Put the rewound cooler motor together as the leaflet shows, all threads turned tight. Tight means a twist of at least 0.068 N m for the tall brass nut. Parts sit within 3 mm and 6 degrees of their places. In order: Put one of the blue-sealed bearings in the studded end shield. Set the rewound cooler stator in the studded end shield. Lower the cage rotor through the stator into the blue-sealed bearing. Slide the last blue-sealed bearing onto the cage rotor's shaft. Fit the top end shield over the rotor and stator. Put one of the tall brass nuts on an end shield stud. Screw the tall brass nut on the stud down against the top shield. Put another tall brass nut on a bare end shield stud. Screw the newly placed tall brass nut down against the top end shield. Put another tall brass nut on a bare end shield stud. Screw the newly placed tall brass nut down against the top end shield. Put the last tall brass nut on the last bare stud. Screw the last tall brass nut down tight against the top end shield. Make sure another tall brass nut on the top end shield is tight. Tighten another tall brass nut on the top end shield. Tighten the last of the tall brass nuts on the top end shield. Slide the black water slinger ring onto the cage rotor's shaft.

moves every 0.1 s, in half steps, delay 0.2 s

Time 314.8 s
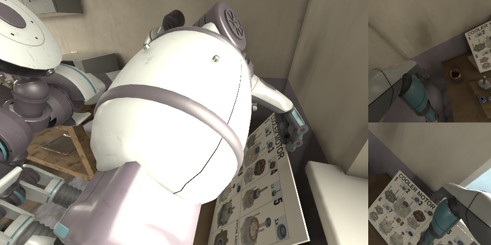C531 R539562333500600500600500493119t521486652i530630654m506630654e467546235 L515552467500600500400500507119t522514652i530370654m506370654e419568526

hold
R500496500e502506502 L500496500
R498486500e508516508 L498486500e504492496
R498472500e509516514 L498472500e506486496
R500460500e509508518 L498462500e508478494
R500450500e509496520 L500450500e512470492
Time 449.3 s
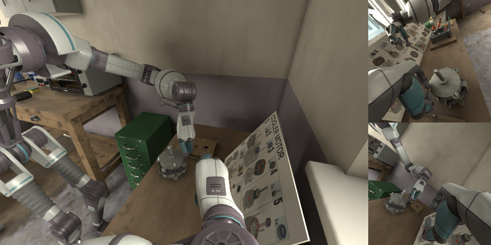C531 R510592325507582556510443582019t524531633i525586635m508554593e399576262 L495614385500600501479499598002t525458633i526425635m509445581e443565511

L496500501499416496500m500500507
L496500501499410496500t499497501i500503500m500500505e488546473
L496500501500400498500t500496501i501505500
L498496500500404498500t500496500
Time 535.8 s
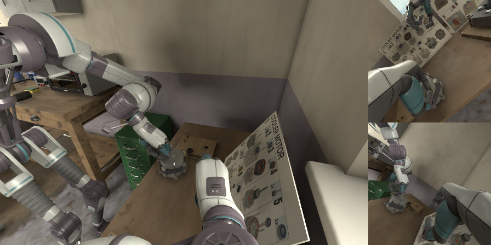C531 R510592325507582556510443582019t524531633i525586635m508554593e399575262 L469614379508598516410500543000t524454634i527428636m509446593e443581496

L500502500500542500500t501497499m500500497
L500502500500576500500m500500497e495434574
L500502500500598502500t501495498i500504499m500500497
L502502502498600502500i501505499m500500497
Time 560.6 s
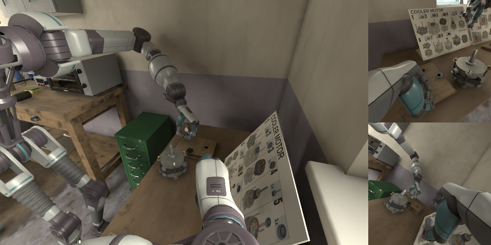C531 R510592325507582556510443582019t524531633i525586635m508554593e399575262 L495624423476590464413496549000t524455634i527432636m509444579e429519539

L500506500m500500502
L500510500
L500512500
L500512500
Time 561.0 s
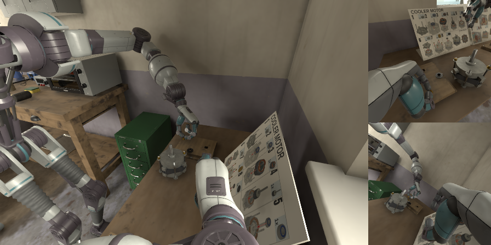C531 R510592325507582556510443582019t524531633i525586635m508554593e399575262 L495624423476590464413497548000t524455633i528432635m509445581e429519539

L500512500
L500510500
hold
hold
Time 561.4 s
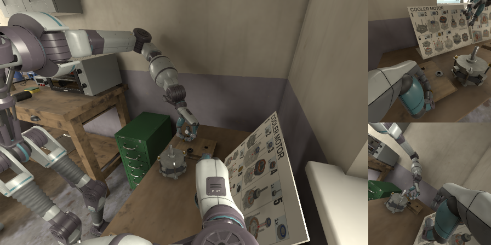C531 R510592325507582556510443582019t524531633i525586635m508554593e399575262 L495626423476590464413496548000t524455633i528432635m509445582e430520538

hold
Lt500498499i500502499
Lt500499500i500501500
Lt500501500i500499500
hold
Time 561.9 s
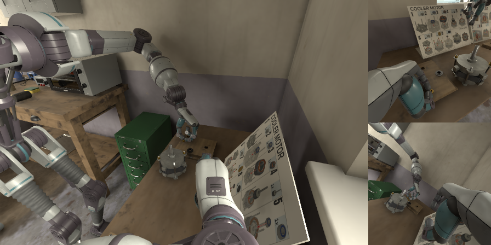C531 R510592325507582556510443582019t524531633i525586635m508554593e399575262 L495627423476590464413497548000t524455633i528432635m509445582e430520538

Lt500502500i500498500
Lt500504500i499494500m500501505
Lt500507500i499491500m500500507
Lt500507500i499491500m500500507
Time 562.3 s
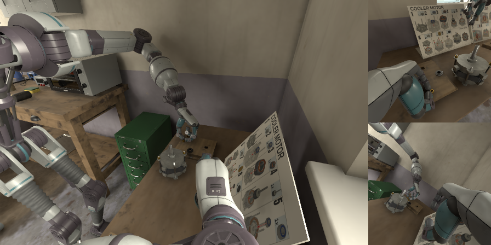C531 R510592325507582556510443582019t524531633i525586635m508554593e399575262 L495627423476590464413496548000t524456633i528431635m509445582e430520538

Lt500504500m499500506
Li499498500
L500498500
L500490500m500500501
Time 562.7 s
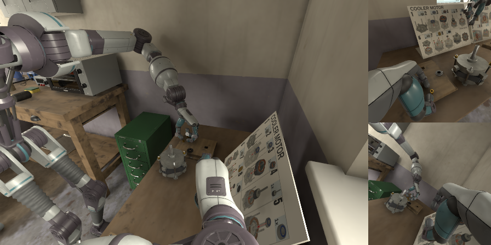C531 R510592325507582556510443582019t524531633i525586635m508554593e399575262 L495627423476590464413496548010t524463633i527421635m509445590e430520538

L500482500
L500474500
L500472500
L500480500
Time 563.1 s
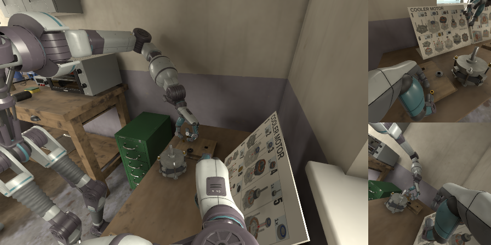C531 R510592325507582556510443582019t524531633i525586635m508554593e399575262 L495626423476590464413496548010t524464633i526421635m508445592e429520539

hold
hold
hold
hold
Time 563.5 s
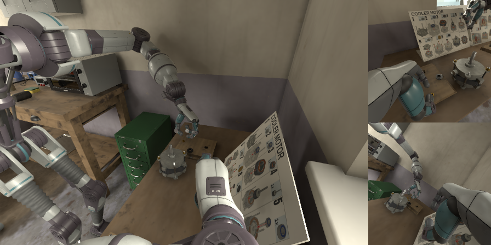C531 R510592325507582556510443582019t524531633i525586635m508554593e399575262 L495622423477590464413497548010t524464633i526421635m508445593e428519540

L500502500502500498500
L500502498505502495500
L497502496509504493500
L497502494515506490500
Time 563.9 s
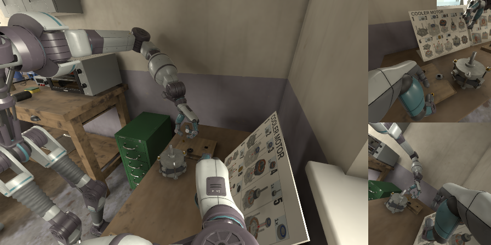C531 R510592325507582556510443582019t524531633i525586635m508554593e399575262 L495622423476590464413497548010t524464633i526421635m508445593e428519540

L497504494520508487500
L497504492524510484500
L497506492526512482500e520494487
L497506492526512482500e522496485
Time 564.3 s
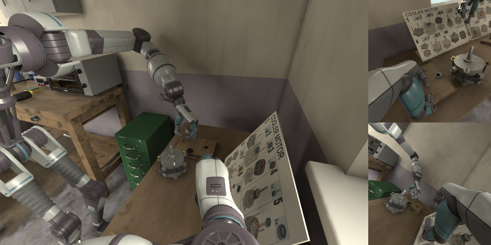C531 R510592325507582556510443582019t524531633i525586635m508554593e399575262 L494623423481594472414498551010t524464633i526421635m508445593e429519539

L499504494526512482500
L497504494522510487500
L497506496517506489500
L497508496509504493500
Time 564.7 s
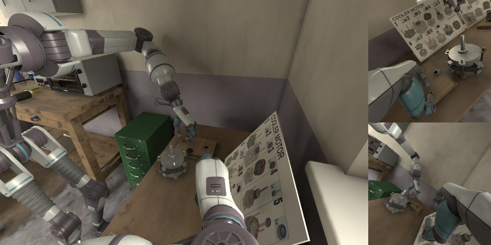C531 R510592325507582556510443582019t524531633i525586635m508554593e399575262 L494624422491599490418498557010t524464633i526421635m508445593e433519536

L498510498
L500512500502502500500
L500510500502500500500
hold
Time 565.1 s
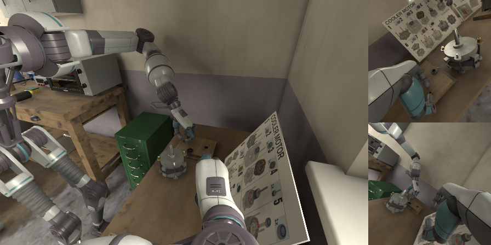C531 R510592325507582556510443582019t524531633i525586635m508554593e399575262 L494625422498600501420498561010t524464633i526421635m508445593e435520534

hold
hold
hold
Lt500496500i500504500
Lt500495500i501505500
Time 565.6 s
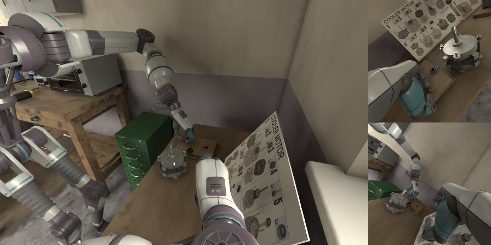C531 R510592325507582556510443582019t524531633i525586635m508554593e399575262 L494627422498600502421498561010t524464633i526421635m508445593e436521534

Li501505500
Lt500497500i501505500
Lt500498500i500505500
Lt500497500i500505500
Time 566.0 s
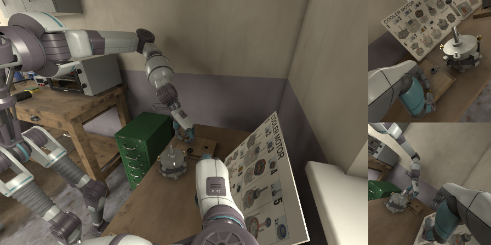C531 R510592325507582556510443582019t524531633i525586635m508554593e399575262 L494627422498600502421498561003t524459633i527426635m508445593e436521534

Lt500496500i500505500
Lt500496500i501505500
Lt500500499i500501500
Lt501498498i501502498m500500499
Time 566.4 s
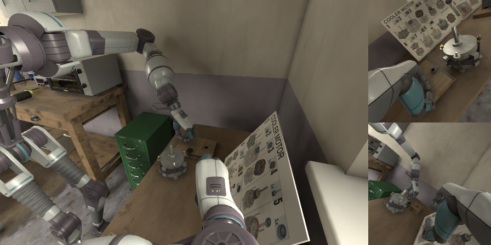C531 R510592325507582556510443582019t524531633i525586635m508554593e399575262 L494627422498600502421498561000t524456634i527431636m508445593e436521534

Li501503497m500500496
L500502500t501496499i501504498
Lm500500496
Lt500495498i500505498m500500496
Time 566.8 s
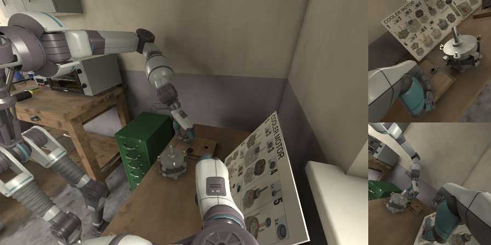C531 R510592325507582556510443582019t524531633i525586635m508554593e399575262 L494627422498600502421498561000t525456633i528432635m508445590e436521534

Lt500494498m500500496
Li501506497m500500496
hold
L500500500t501493497m500500496
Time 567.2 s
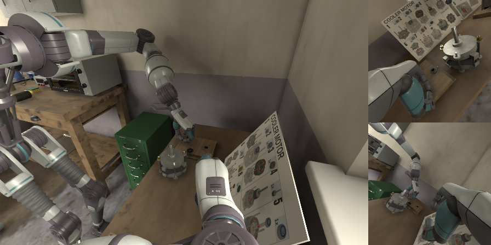C531 R510592325507582556510443582019t524531633i525586635m508554593e399575262 L494627422498600502421498561000t524456633i527432635m508445585e436521534

L500496500
L500490500m500500497
L500482500m500499498
L497472496
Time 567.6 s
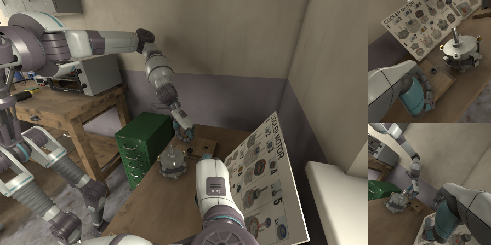C531 R510592325507582556510443582019t524531633i525586635m508554593e399575262 L494626422498600502421498561000t524456633i528432636m508445581e436521534

L495462491
L494466487500492500500
L494482489500478500500e509498493
L492492489500466502500e516502487
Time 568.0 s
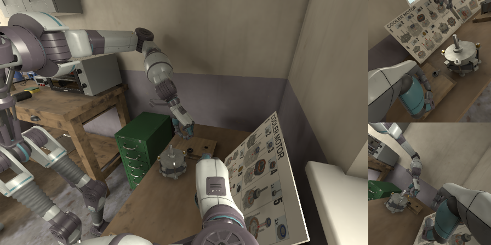C531 R510592325507582556510443582019t524531633i525586635m508554593e399575262 L493620421499600501420498560000t524456633i528432636m508444579e435519535

L492492485500462500500e522504483
L489488481502460500500
L489486477502460500500
L487488478502462500500
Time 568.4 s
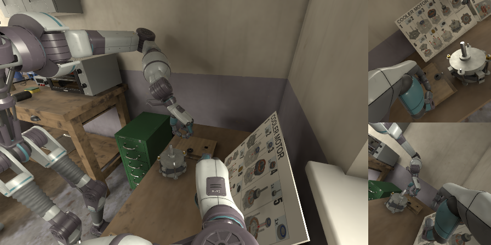C531 R510592325507582556510443582019t524531633i525586635m508554593e399575262 L492618418498600501408497540000t524456633i528432636m508444579e437519533

L487490478500462500500
L487488478500462500500
L487488478502462500500
L487488478502462500500e545504451
